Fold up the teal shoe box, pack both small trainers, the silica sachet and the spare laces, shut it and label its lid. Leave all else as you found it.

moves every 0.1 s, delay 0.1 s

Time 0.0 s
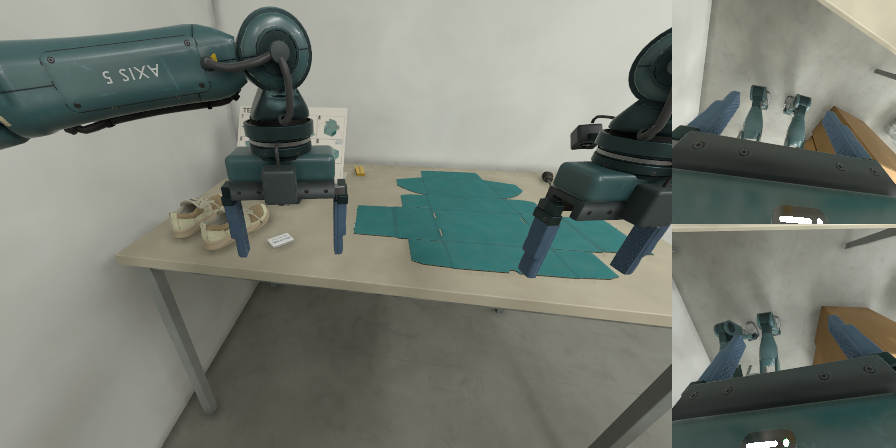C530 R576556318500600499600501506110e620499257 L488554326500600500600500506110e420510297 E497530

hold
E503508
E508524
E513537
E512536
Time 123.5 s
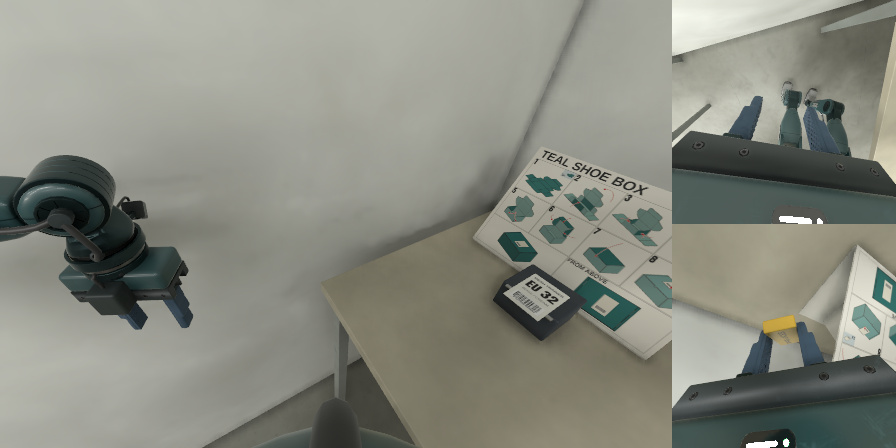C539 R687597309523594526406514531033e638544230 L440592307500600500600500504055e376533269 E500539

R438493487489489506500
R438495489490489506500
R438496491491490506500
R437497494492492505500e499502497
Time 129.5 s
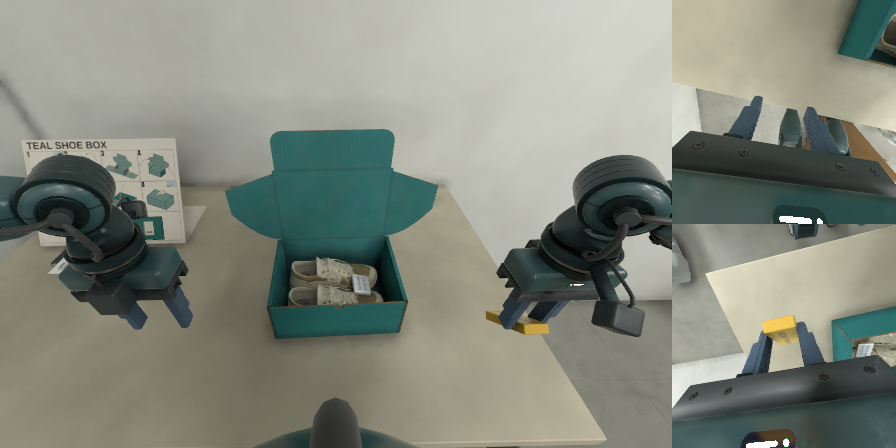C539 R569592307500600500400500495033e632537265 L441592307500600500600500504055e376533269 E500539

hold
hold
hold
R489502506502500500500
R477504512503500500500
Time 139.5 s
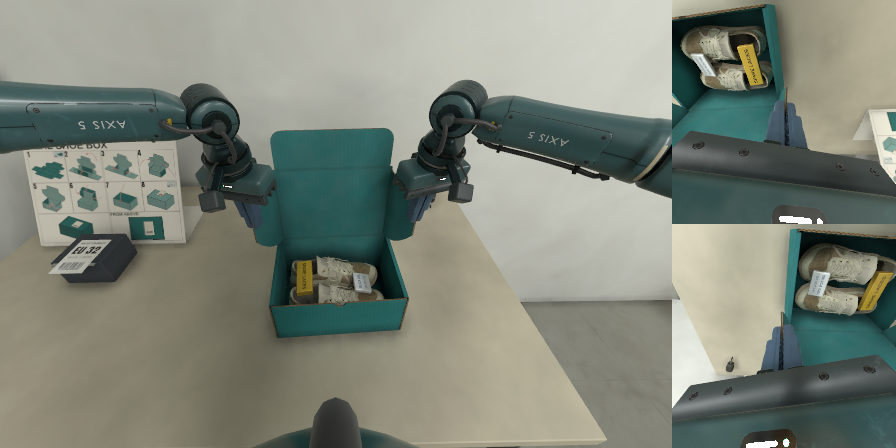C539 R539584358495598518405500468002e602533301 L465584354503598518402499520002e404518297 E500539

R483505492505524502500 L518506493505477499500
R488510489510518502500 L513511490510482499500
R494516486516511502500 L508517486516489499500
R499521484520506502500 L503522484520495500500
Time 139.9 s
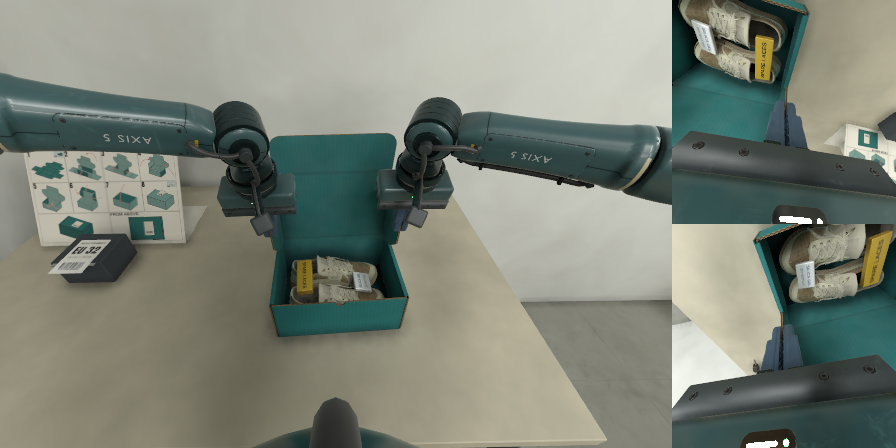C539 R532587353499595531400500498002e600533303 L472587350497595531400500491002e410515299 E500539

R502523484521503501500e515509491 L500524484521498500500
R503525486521501501500 L499526485521499500500
R504525487521500500500 L498527486520500501500
R504525490519500500500 L498526488519500501500e510521513
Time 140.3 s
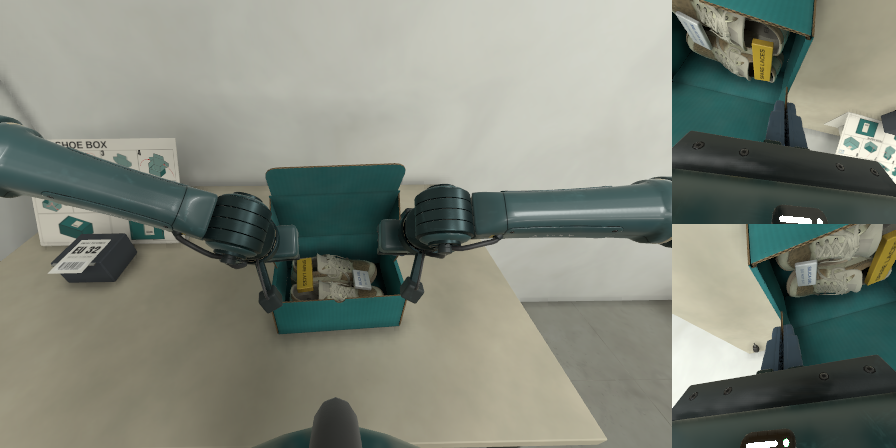C539 R533597346497580560400497499002e606537299 L473597343495579561400501490002e410516300 E500539

R503522493517500500500 L498523491516500500500e512522513
R502515496511500500500 L499516494511500499500
R502507498505501500500 L499508497
hold
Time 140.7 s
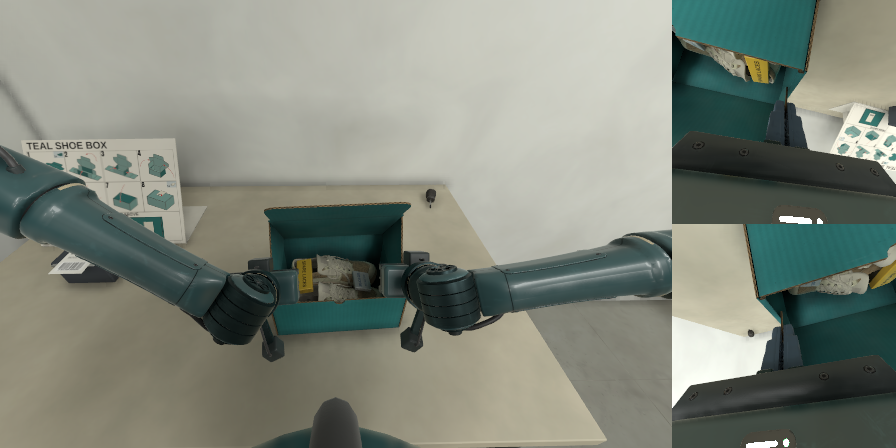C539 R533605343495564576400497496002e608547298 L473605340495564577400501492002e415525305 E500539

R501500501
hold
R502496496501501500540
R504490487505500500540
R512486483502500500540e514490490
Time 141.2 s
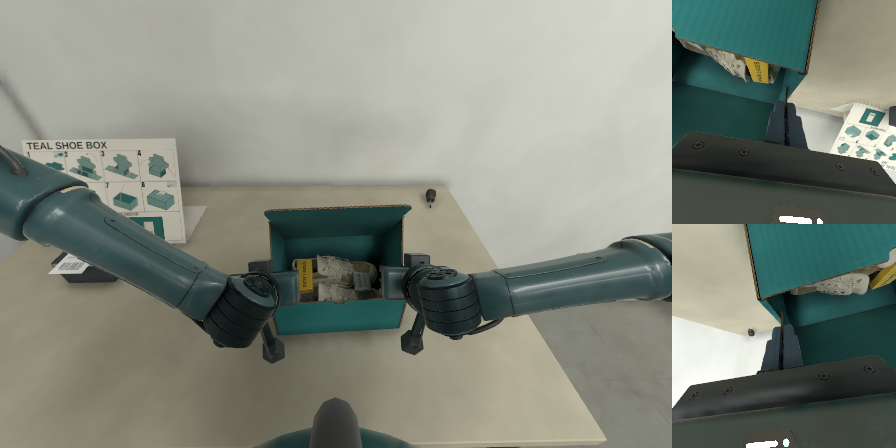C539 R534605342496564577400498496005e608548297 L473605340495564577400501492002e415526305 E500539

R528488488491500499540e527477478
R536481496482497496540e533467467 Le497500499
R537468499480494493530e530463464
R529451500483489489500e519461470
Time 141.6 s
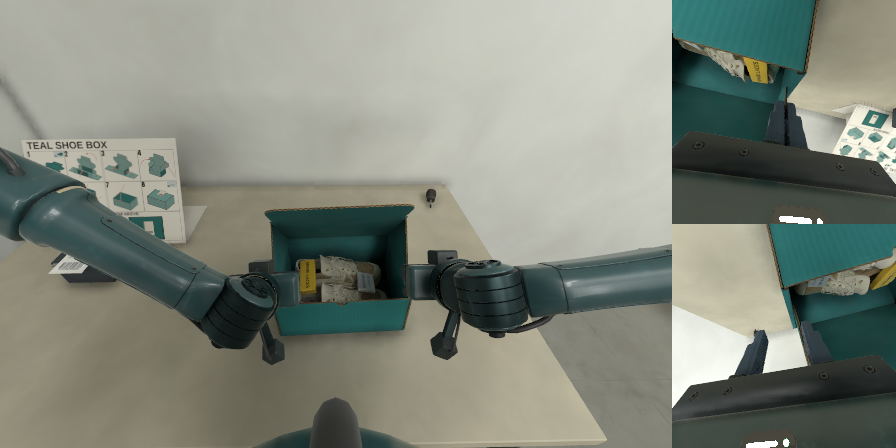C539 R543599337495572570400499493056e618539289 L474605339498564577400503495002e414526305 E500539

R518435500489483484500
R514424501494479482500
R503423497494475483500
R495430499494475483500e486465501
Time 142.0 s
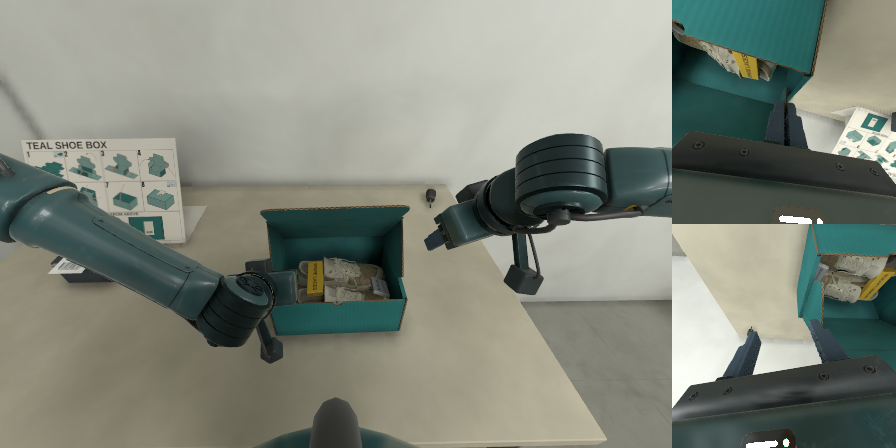C539 R550574337495584554407516467065e623524279 L473605340498565576400505493002e413526305 E500539

R485441502493474484500e478466510
R467459508493473486500e466470522
R447481514494473487500
R433496518494473487500
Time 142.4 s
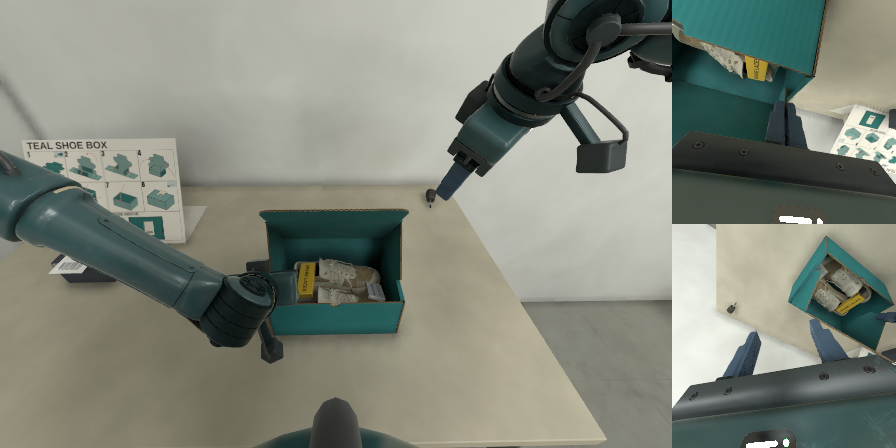C539 R543549338497590544433530432065e613510283 L473605340496564576400503492002e414526305 E500539

R429501520494472488500
R430503519494472489500
R434506518494472490500
R450518513494474491500
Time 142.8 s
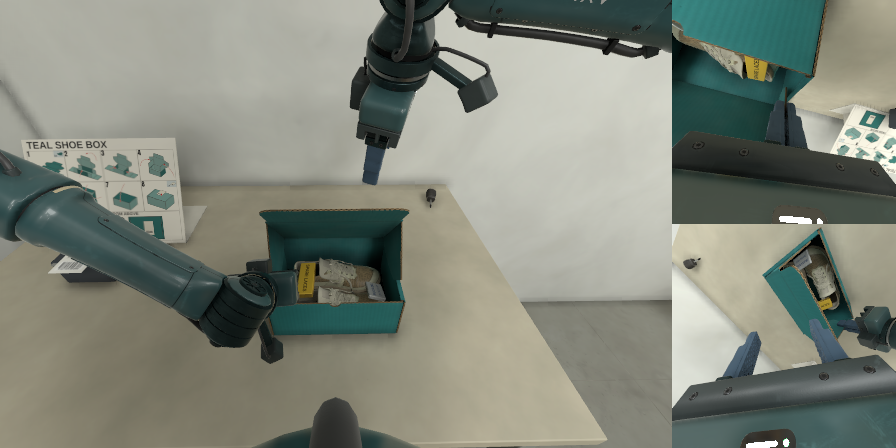C539 R514548346498594533472531409065e585505300 L473605340496564576400503493002e414526305 E500539

R474537505496479493500e476515513
R493546496498486496500e499518509 L500501501
R501544487499493499500e509514505
R502540485e510513504
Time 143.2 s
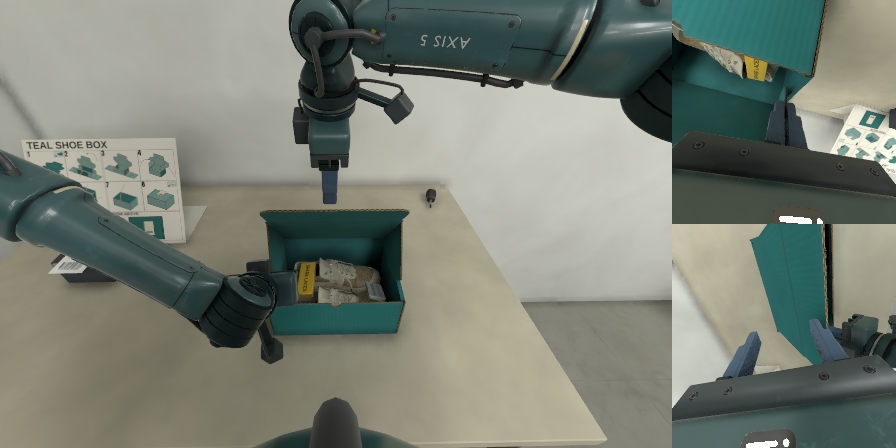C539 R500561348499597526505526404065e571511307 L473605340496564576400503493002e414526305 E500539

R502539486
R502541491
R501541496
R501537504
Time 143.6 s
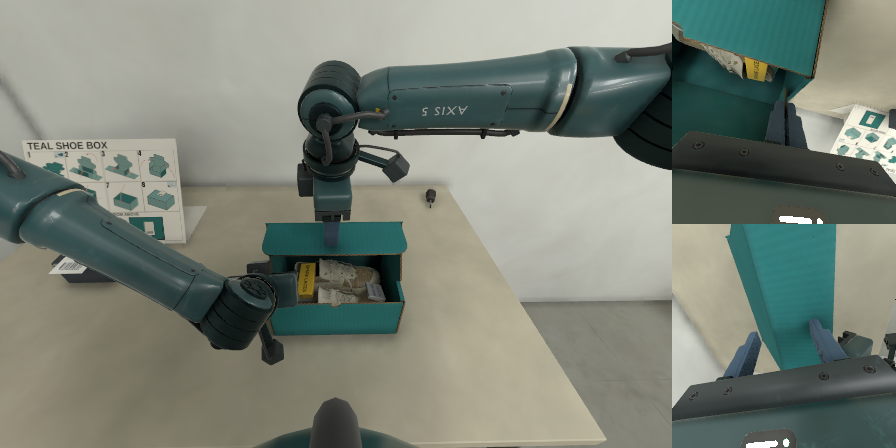C539 R500577342498597526507526404065e574516309 L473606340496564577400503493002e414526305 E500539

R500531516
R500524519
R501516512
hold
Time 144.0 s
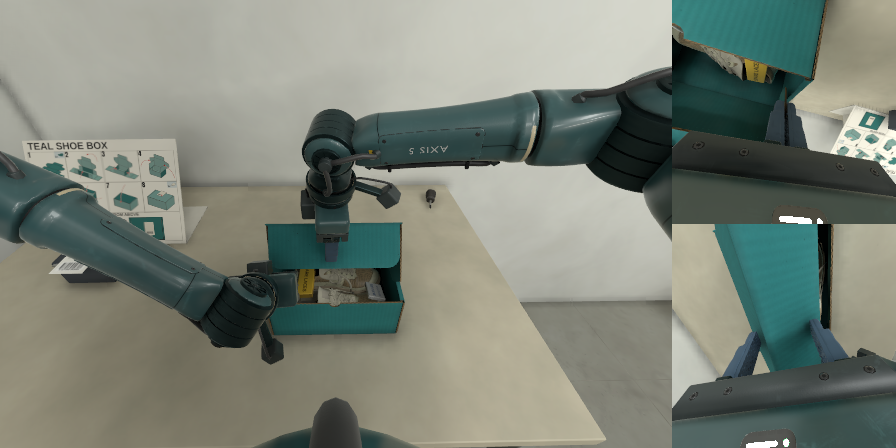C539 R500589346498597526507526404066e573523311 L473606340496565576400503492002e414526305 E500539

hold
R501500497
R502492491
R502485487
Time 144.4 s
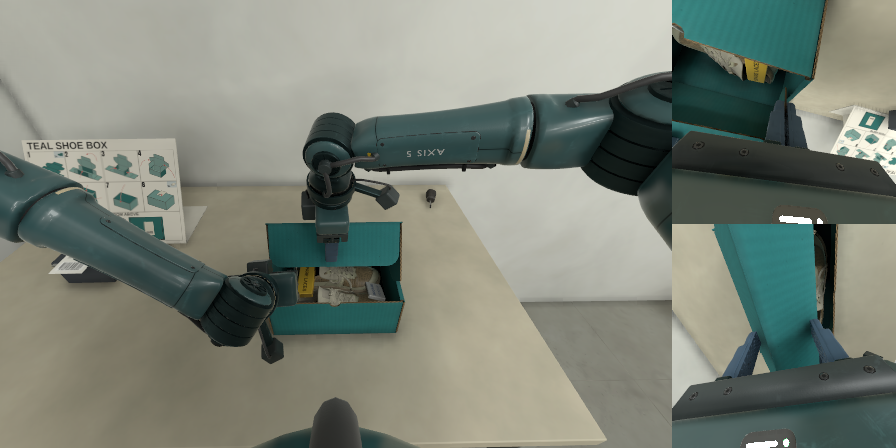C539 R500589347498597526507526404067e573523311 L473606340496565576400503492002e414526305 E500539

R501482487
R501486491
R501493497
hold
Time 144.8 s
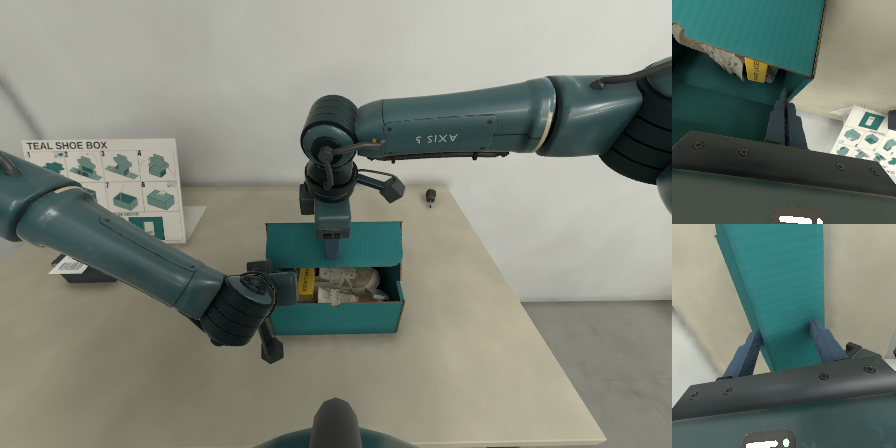C539 R500583342498597526507526404065e574519310 L473606340496565575400503492002e414526305 E500539

hold
hold
L500495492504499501524
L501491484506498501500
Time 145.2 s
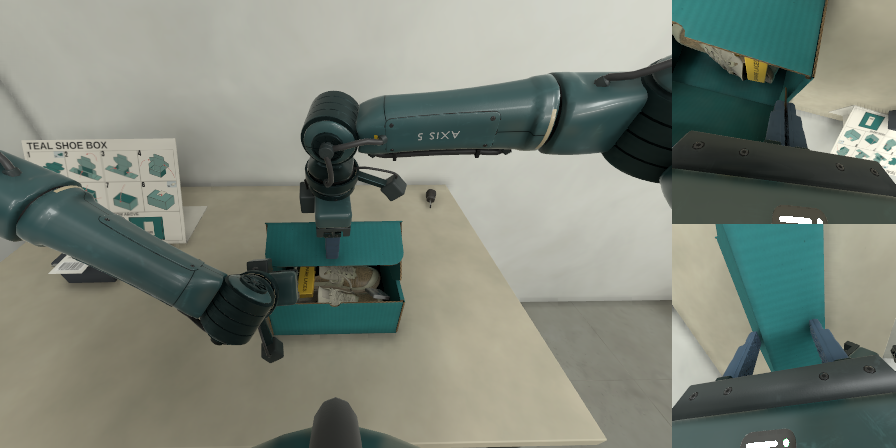C539 R500582342498597525507526404066e574519309 L473606340496566575400503492002e414526305 E500539

L502489481507499501500
L501492482506499501500
L501495489504499500500
hold
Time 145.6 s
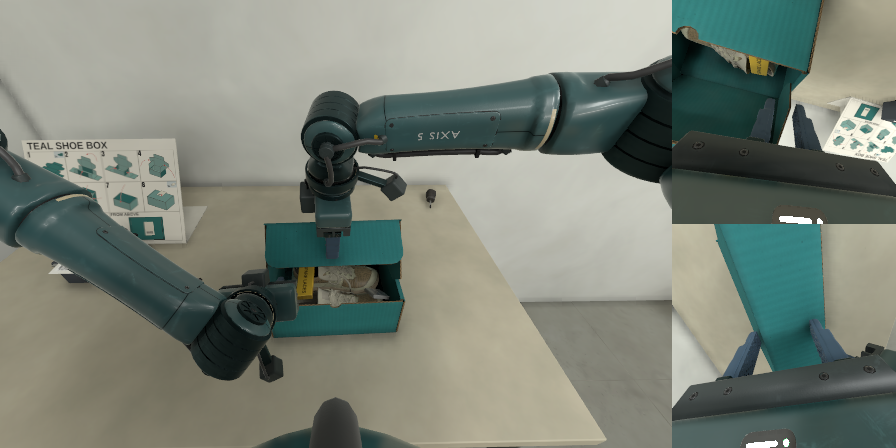C539 R501582342498597525507526404066e574519310 L473602333494559581400502491026e417527307 E500539

hold
hold
L488499500494500500474e483488490
L475496500486501500500e461477475
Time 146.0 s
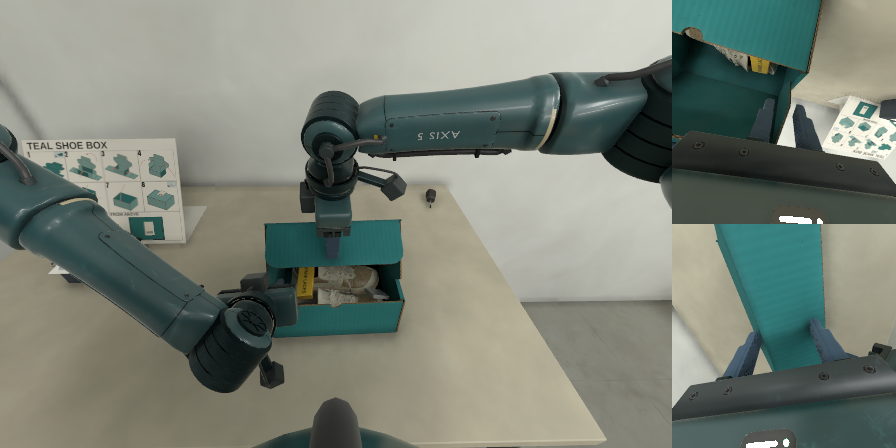C539 R500582342498597525507525404066e574519309 L473601332494559581400503490026e417527307 E500539

L466492504480501497500e442480459
R499500500 L466488512476502494500e434495449
L478482532478504489500e449504456
L493480551481506483500e476502476
